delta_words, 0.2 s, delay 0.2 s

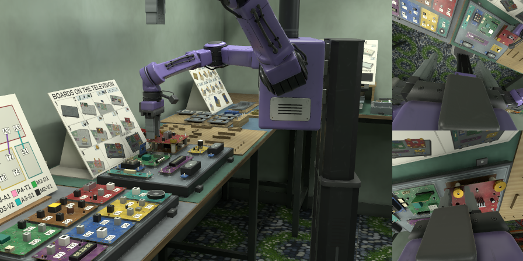R -150 380 1704, 0 100 0, 33 0 94, 33. L -106 -12 1341, 0 100 0, 13 0 99, 94. Base. Camera 1275, 0 21 98, 100 -1 0

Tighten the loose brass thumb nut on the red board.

R down 1 ccw 67 L right 0
